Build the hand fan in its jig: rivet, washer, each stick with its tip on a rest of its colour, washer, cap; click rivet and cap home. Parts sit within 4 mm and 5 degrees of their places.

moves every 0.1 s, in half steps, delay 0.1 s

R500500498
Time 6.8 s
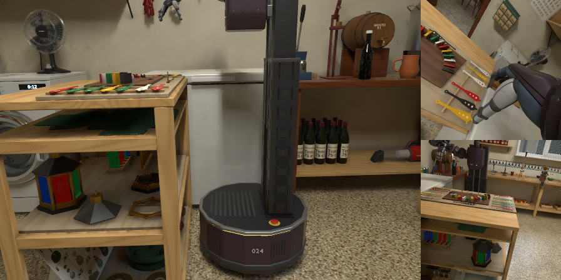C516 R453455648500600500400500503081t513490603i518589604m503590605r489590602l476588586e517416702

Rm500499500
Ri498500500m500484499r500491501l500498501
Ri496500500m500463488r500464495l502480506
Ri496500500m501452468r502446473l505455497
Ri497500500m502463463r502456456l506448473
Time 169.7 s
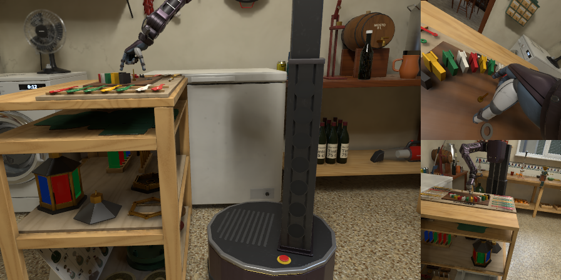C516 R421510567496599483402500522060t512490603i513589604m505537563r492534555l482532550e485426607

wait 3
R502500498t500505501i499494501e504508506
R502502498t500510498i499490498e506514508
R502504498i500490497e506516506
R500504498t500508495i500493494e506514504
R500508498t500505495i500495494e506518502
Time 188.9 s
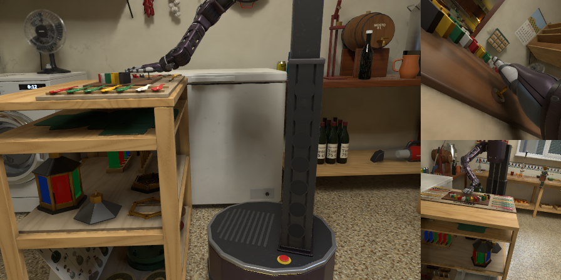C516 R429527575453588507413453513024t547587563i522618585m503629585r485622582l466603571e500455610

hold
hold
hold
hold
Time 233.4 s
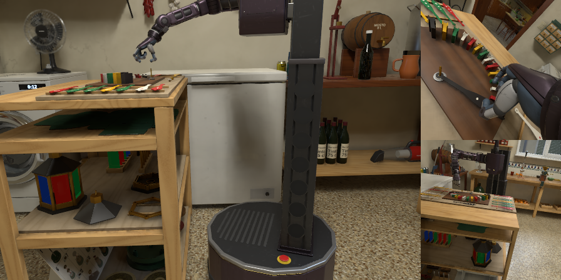C516 R428506599505599488407500464025t514513591i513565592m505536562r492533556l482533550e506440635

B502498523
B503498533
B504498543
B505497551
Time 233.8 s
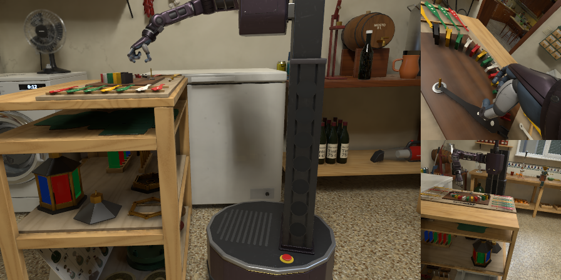C516 R421506588506599488410500456025t514513591i513565592m505536562r492533556l482533550e496440631

B505496557
B506496565
B507496571
B507496575
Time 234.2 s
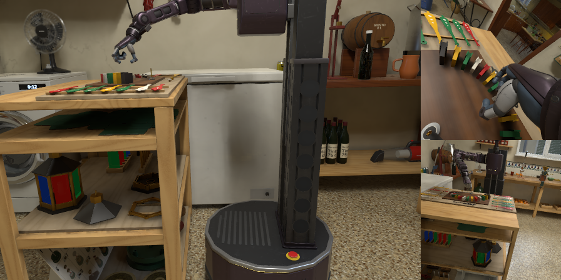C516 R411506564508599490420500440025t514513591i513565592m505536562r492533556l482533550e476440620

B507496579
B507495581
B508495583
B508495584
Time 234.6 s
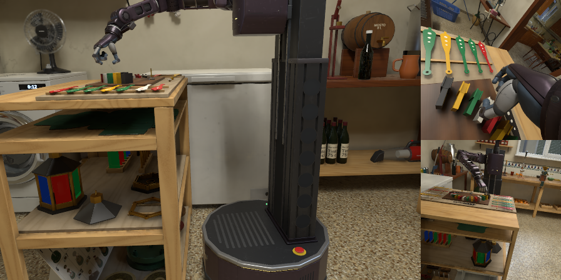C516 R404506527511599492438500421025t514513591i513565592m505536562r492533556l482533550e455440601

B508495583
B507495582
B507496578
B506496573
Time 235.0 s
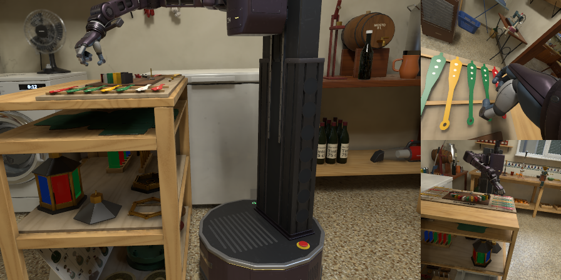C516 R406506498512599495456501410025t514513591i513565592m505536562r492533556l482533550e439440577

B506496567
B505496561
B505497554
B504498546
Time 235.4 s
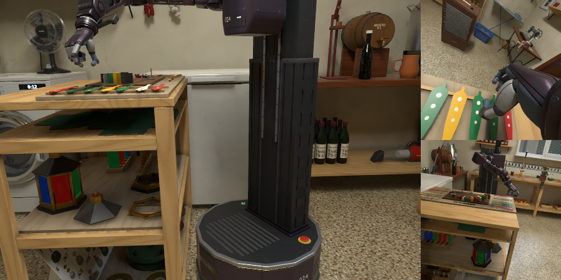C516 R413506473513599497473501404025t514513591i513565592m505536562r492533556l482533550e430440557

B504498538
B503498528
B502498518
B500499508
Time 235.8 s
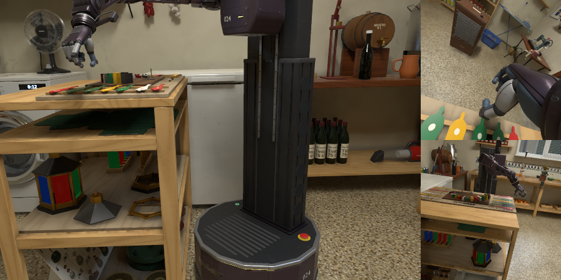C516 R417506461513599498482501402025t514513591i513565592m505536562r492533556l482533550e428440546

hold
hold
hold
hold
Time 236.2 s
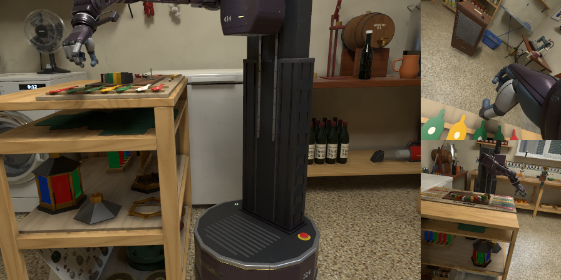C516 R418506461513599498482500402025t514513591i513565592m505536562r492533556l482533550e428440546

hold
hold
R510498505500492500500
R519498511500480500500
R533498522500462500500
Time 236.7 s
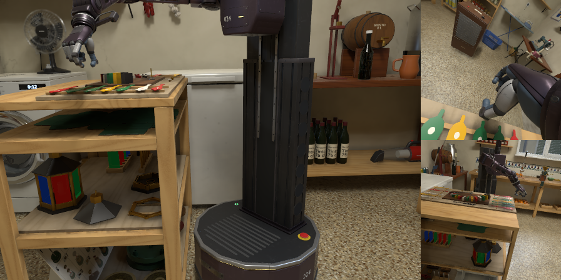C516 R418506461513599499485501401025t514513591i513565592m505536562r492533556l482533550e427441547

R548498531500446498500
R562498540500428498500
R573500544500416498500e499526512
R577500548502412498500
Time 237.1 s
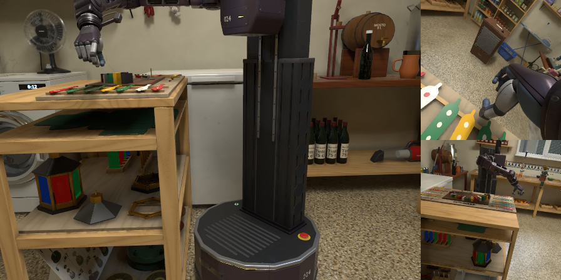C516 R428506468513599504523500403025t514513591i513565592m505536562r492533556l482533550e427447551

R579500547502410498500
R579498549502410498500
R579500549502410498500e503508482
R579502549504410498500e503498476
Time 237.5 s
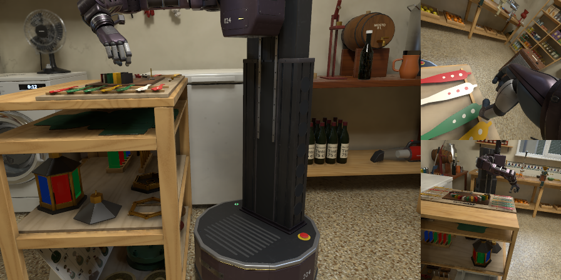C516 R443506479509599512578500438025t514513591i513565592m505536562r492533556l482533550e427449550

R577506548504412498500e504484464
R571524544504418500500e504476460
R562534538502430500500e505472454
R546552529504448500500e506492462
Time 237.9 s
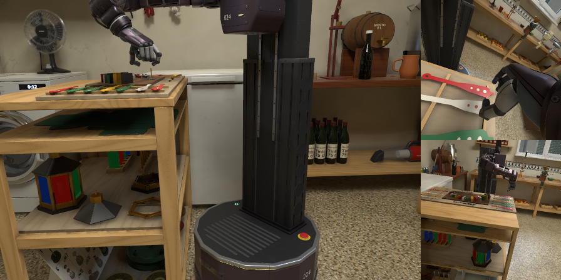C516 R455508487503599516598500482025t514513591i513565592m505536562r492533556l482533550e428446543

R529552518502468500500
R515546509502484500500
R506530504
R504516502
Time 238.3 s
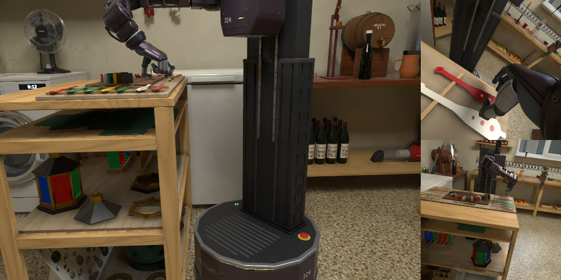C516 R460517490500598517600500503025t514513591i513565592m505536562r492533556l482533550e429449538

R504506500
hold
hold
hold
hold
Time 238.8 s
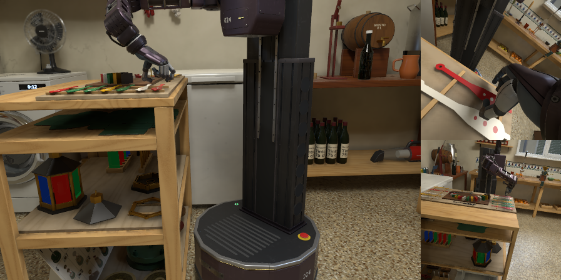C516 R460519490500598517600500503025t514513591i513565592m505536562r492533556l482533550e429449538

hold
R500512500t500505500i500495500
R498524500
R498526500i501495500
R500520500i501495500
Ri501495500
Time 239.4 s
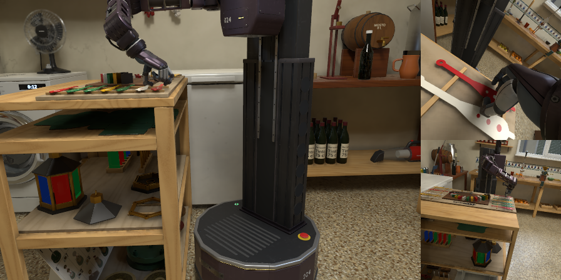C516 R459523490500598518600500503018t514518591i514560592m505536562r492533556l482533550e429452538

Rt500497500i501495500
Ri500495500
Ri500495500
Ri500495500
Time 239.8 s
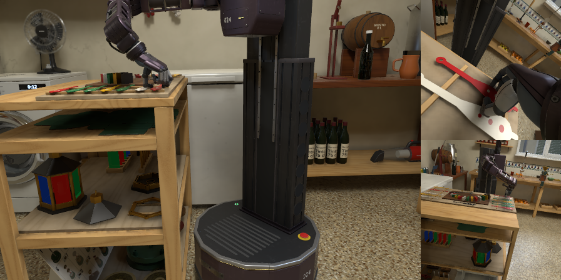C516 R459524490499598517600500503016t514516591i515554592m505536562r492533556l482533550e429452538

Rt500499500i501495500
Ri501495500
Rt500503499i500499499r500500499
Rt500504499m500500498r500500498l501500499
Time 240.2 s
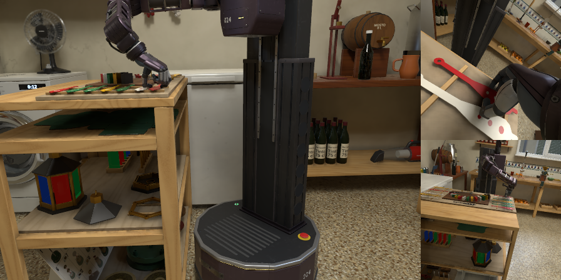C516 R459524490499598517600500503016t514515591i515549592m505536562r492533556l482533550e429452538

R502498500t500505499i500499499m500500497l501500498
R504490500r500500498
R504480498t500502499i501496498m500500498r500500498
R502466498m500500498l500501499e498474502
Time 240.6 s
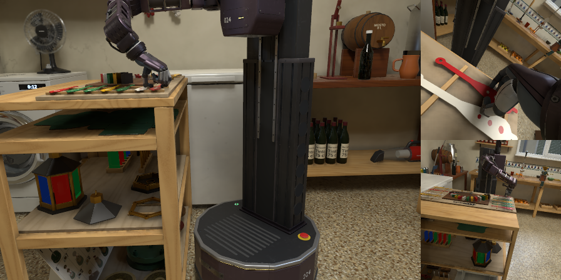C516 R460522490500598517600500502014t514518591i515552593m505536559r492533553l482533548e429451538

R502456500
R502452500
R504458500r500501499l500500499
R504474500
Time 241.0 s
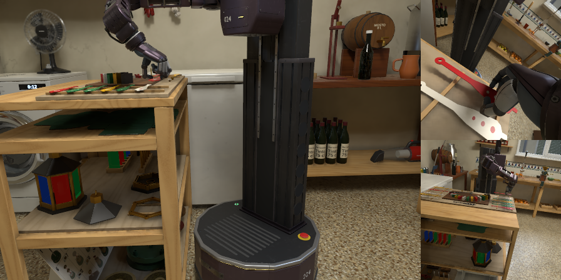C516 R460514490499598517600500503014t514518591i515551592m505536558r492534552l482534547e429446539

hold
R502498500
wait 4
R502502500
hold
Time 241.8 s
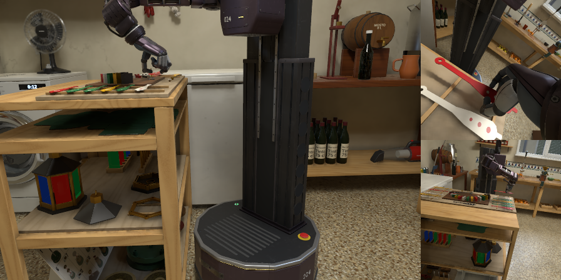C516 R460513490500598517600500503014t514518591i515551592m505536558r492534552l482534546e429445539

hold
hold
R502490502500502500500
R498480508500506500500
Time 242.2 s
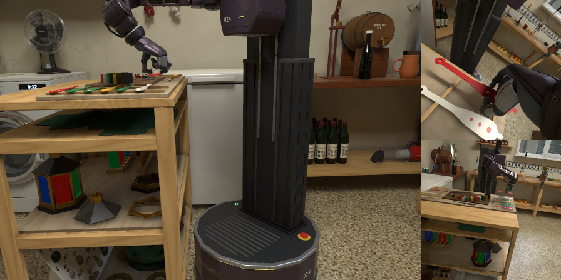C516 R460512490500598518600500502014t514518591i515551592m505536558r492534552l482534546e429445540

R492468527500520500500
R485462551500536500500
R475468580500556502500e494476637
R468480604500570500500e510482668
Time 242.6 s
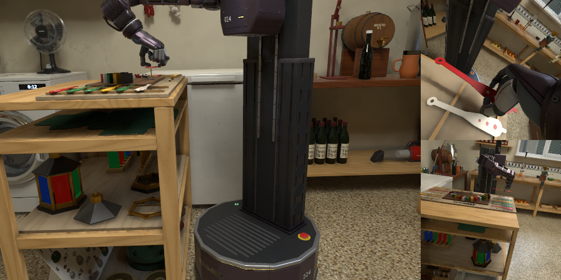C516 R455506502504599517597501475014t514518591i515551592m505536558r492534552l482534546e427442555

R463490618500580500500e529492689
R463496622500584500500
R459496623500586500500
R461502624500588500500
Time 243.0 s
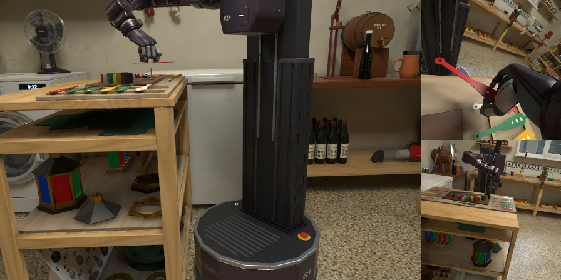C516 R449505522511599512573500432014t514518591i515551592m505536558r492534552l482534546e436442592

R459500623500586500500e624542661
R459498623500586500500e638548636
R459498623502584500500e643548612
R461498624502586500500e643538588
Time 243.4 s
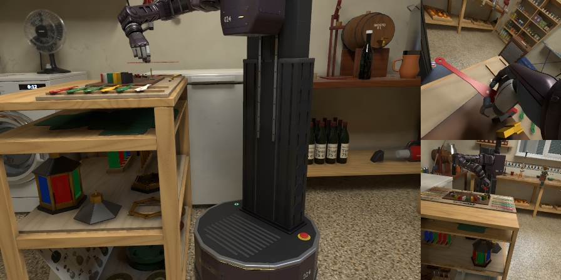C516 R440505545516599503524499403014t514518591i515551592m505536558r492534552l482534546e461450620

R461500626502586500500e638530566
R459500625502586500500e629524549
R459500623502586500500
R459500623502586500500
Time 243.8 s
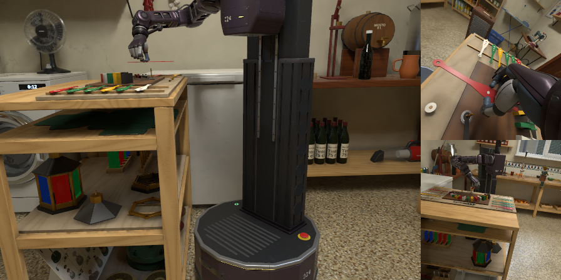C516 R433505569516598494467500405014t514518591i515551592m505536558r492534552l482534546e486456630

R459500623500584500500
R463500614500580502500e569498508
R468506596502568502500e546502503
R476510572502552500500
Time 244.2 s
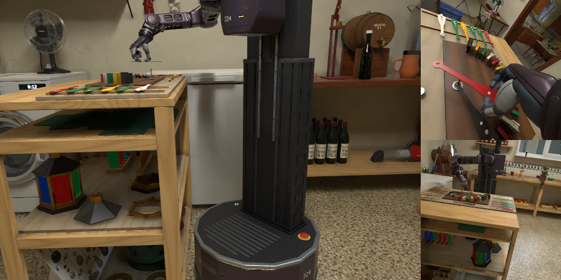C516 R426505591511598486424499435014t514518591i515551592m505536558r492534552l482534546e500455632

R484514543502530500500
R491514519502514500500
R496510504
hold
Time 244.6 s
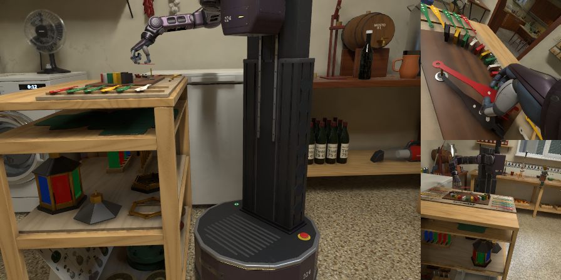C516 R423508597509598485416500447014t514518591i515551592m505536558r492534552l482534546e502456633

hold
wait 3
R498500494
hold
hold
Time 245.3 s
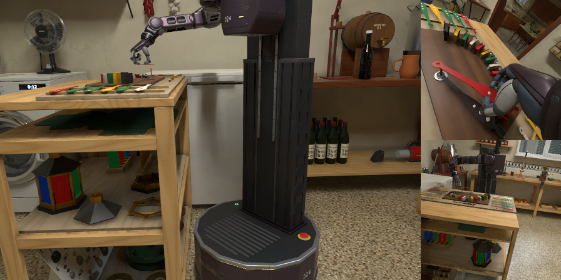C516 R423508597509599486416500446014t514518591i515551592m505536558r492534552l482534546e501456633

hold
R500498498
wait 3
R500500496500506500500
R500500494500510500500
R500500494500512500500
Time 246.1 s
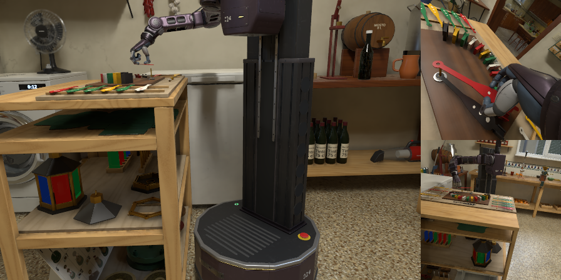C516 R423508596508599485413500450014t514518591i515551592m505536558r492534552l482534546e502455633

R502500494500510500500
hold
hold
hold
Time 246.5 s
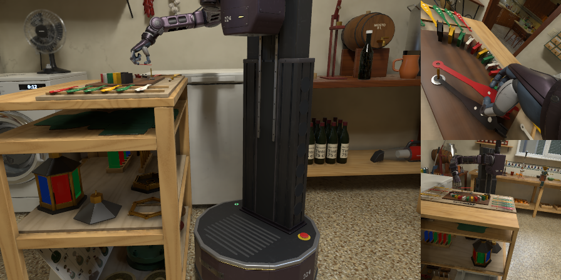C516 R423508596508599485412500453014t514518591i515551592m505536558r492534552l482534546e502454633

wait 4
R500506498
R500514498500500498500
R500516498
R500514498
R500514498
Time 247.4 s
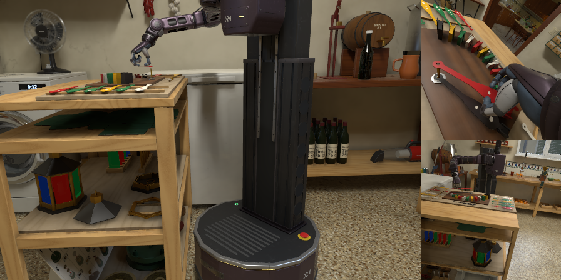C516 R423510596509598484412500453014t514518591i515551592m505536558r492534552l482534546e502455633

R500516496
R500512496
R500506498
hold
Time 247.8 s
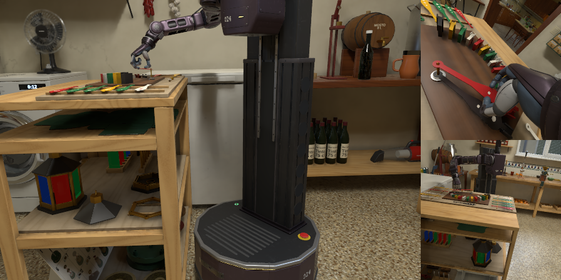C516 R423513596509598484412500453014t514518591i515551592m505536558r492534552l482534546e501456633

hold
hold
R502510496502500502500
R502520496
R502528496
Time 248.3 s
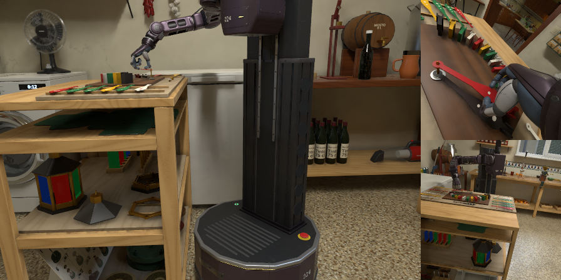C516 R423515596508599485412500453014t514518591i515551592m505536558r492534552l482534546e502456632

R500530498
R498524498
R500516498
hold
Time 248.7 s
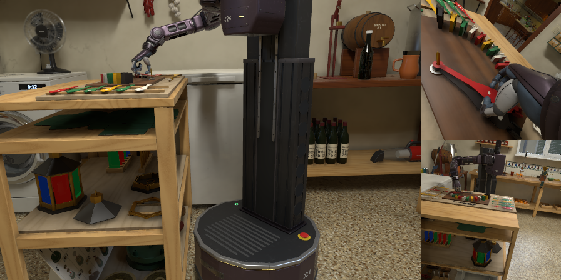C516 R423519596508599485412500453014t514518591i515551592m505536558r492534552l482534546e501458632

hold
hold
hold
hold
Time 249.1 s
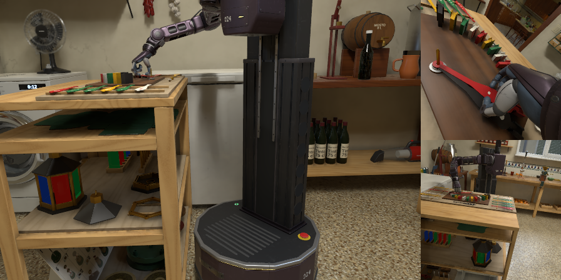C516 R423520596508599485412500453014t514518591i515551592m505536558r492534552l482534546e501458632

Rt500501500i500498500
Rt499500500i500499500
Rt500498500i500502500
Rt500495500i500504500
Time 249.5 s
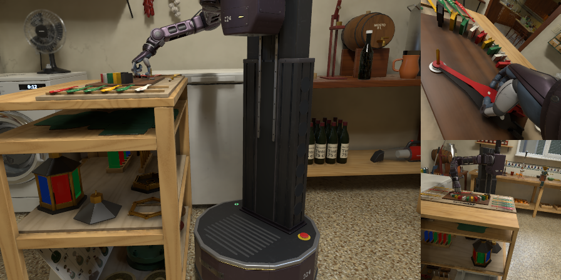C516 R423520596508599485412500453014t514517591i515551592m505536558r492534552l482534546e501458632

Rt499491500i499515499m500500501r500500501l500500501
Rt499494500i498513500m500500503r500500502
Rt498495500l500499502
Ri499502500m500500503l500499502
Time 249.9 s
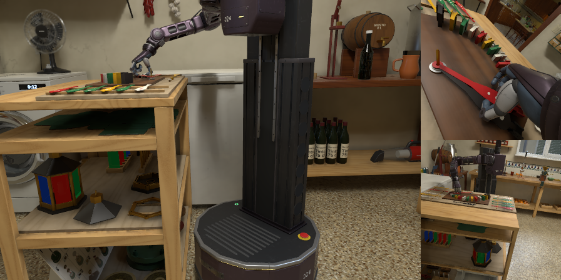C516 R423520596508599485412500453028t513510591i514565592m505536560r492534553l482533547e501458632

Rr500500502l500499502
Rt500499500
Rm500500501l500500501
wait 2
Rt500500499
R500496498
R500488498t501500499
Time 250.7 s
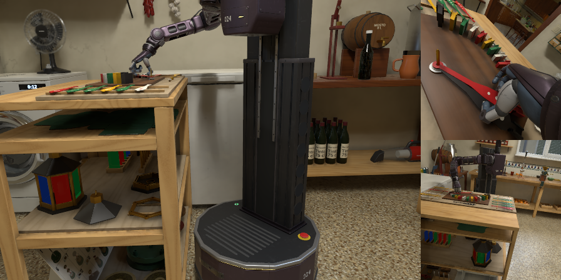C516 R423519596508599485412500453029t512510591i513565592m505536562r492534555l482533550e501458632

R500472498t501501500e504500500
R498456502t501504500
R495444516500504500500
R488442541500510500500
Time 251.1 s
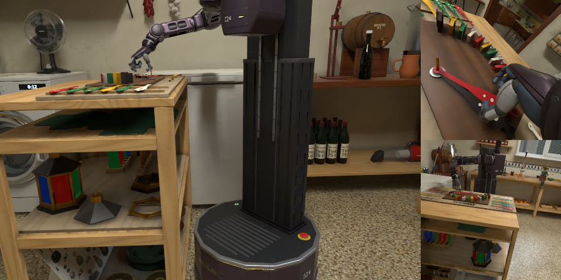C516 R423512598508599485412500453026t513512591i513565592m505536562r492534555l482533550e502456633

R478452571500516500500
R468470602500522500500
R461484622500528500500
R460494633500530500500
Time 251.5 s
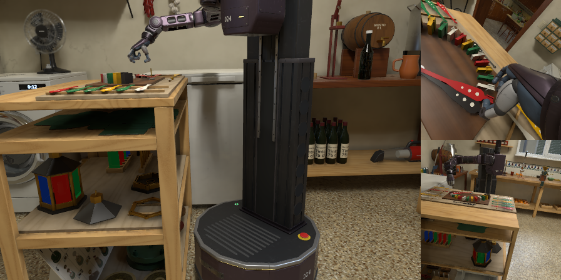C516 R417506615506599484406500466025t513514591i513565592m505536562r492534555l482533550e502454633

R460498637500532500500
R460502637500532500500
R460514631502530500500
R463530618502528500500
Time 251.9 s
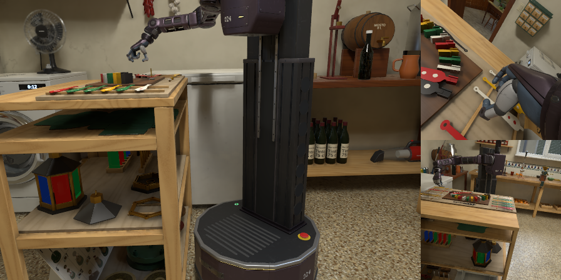C516 R408507645502598482401500488025t513514591i513565592m505536562r492534555l482533550e492456632

R471546592502522500500
R480554563502516500500
R490550535
R495538514504504500500
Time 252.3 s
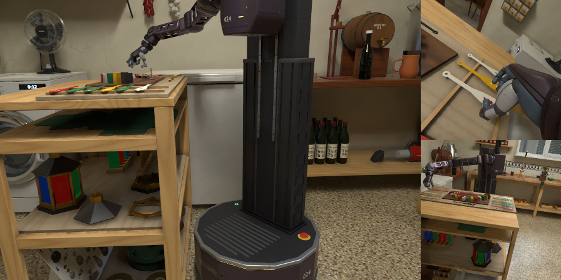C516 R405516656501598481400500497025t513514591i513565592m505536562r492534555l482533550e480462627

R500522500
R500510496
hold
hold
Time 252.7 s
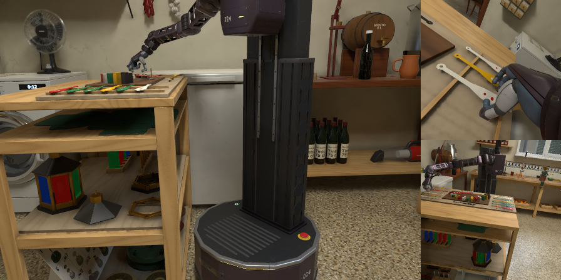C516 R404519657500598483400500497025t513514591i513565592m505536562r492534555l482533550e478463627

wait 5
R502498496
hold
R504498496
hold
hold
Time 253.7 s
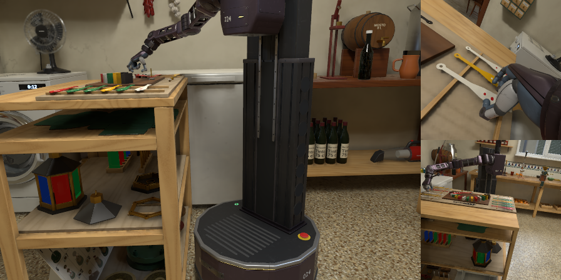C516 R405519657501598483400500497025t513514591i513565592m505536562r492534555l482533550e479463627

hold
R500510498t500504500i500495500
R500522498
R500526496i501495500
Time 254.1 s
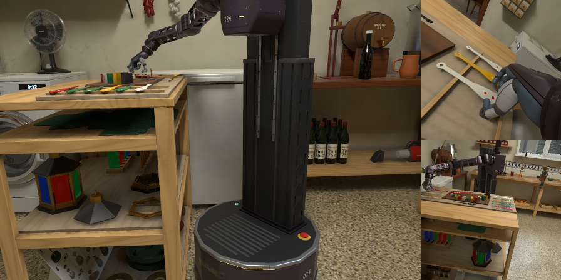C516 R405521657501598483400500497020t513516591i514561592m505536562r492534555l482533550e478464626

R500518496i501495500
R502508496t501502500i501495500
Ri501495500
Rt501504500i501495500
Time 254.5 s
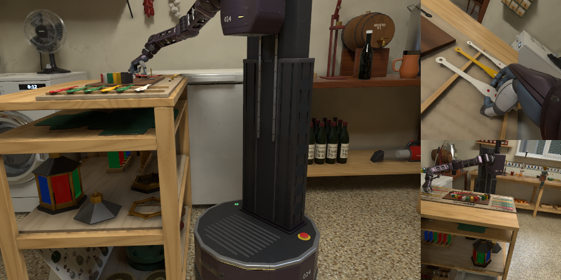C516 R405524657501598483400500497015t514519591i515556592m505536562r492534555l482533550e477466625

Rt500504500i500495500
Rt500502500i500499500
Rt500501499i500498498m500500499
Rm500500498r499500498l501501498
